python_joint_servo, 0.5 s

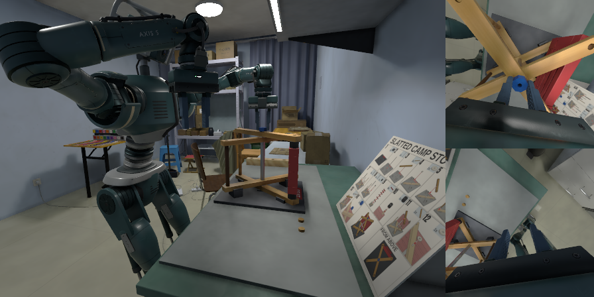R joints 115 64 -92 115 109 -105 -87, 377 -283 335, -1 -1 -100, -65 -76 1, 43. L joints 115 26 -108 88 -67 84 151, 488 102 287, 0 -1 -100, 100 5 0, 29. Torso joints 424. Base. Camera 607 -764 375, -31 93 -19, 95 31 -3
right.servo_j([2.010, 1.121, -1.604, 2.005, 1.901, -1.831, -1.514])
right.gripper.move(0.043)
left.servo_j([2.013, 0.450, -1.892, 1.541, -1.166, 1.467, 2.628])
left.gripper.move(0.029)
torso.move(0.424)
base.move(0.000, 0.000, 0.000)

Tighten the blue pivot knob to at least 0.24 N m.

left.servo_j([1.966, 0.460, -1.826, 1.538, -1.209, 1.511, 2.093])
left.gripper.move(0.000)
